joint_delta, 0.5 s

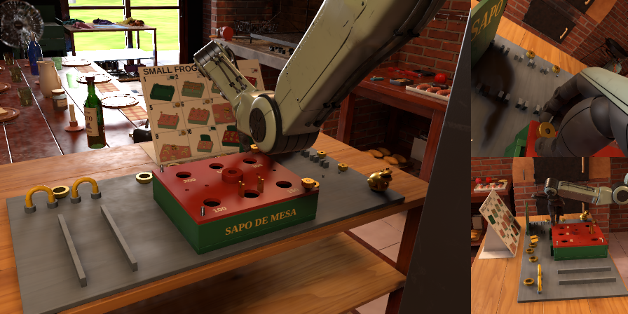R joints -7 34 70 -38 -106 90, 693 -46 113, 2 0 -100, -4 -100 0, 20, tips 20 36 149, 31 74 149, 8 75 149, -13 51 68. Torso joints 830. Base. Camera -285 308 522, 88 -27 -39, -28 -96 3

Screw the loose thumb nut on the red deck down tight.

R504540431508462583485t501513496i499495499m500495498r500500500 B500500500
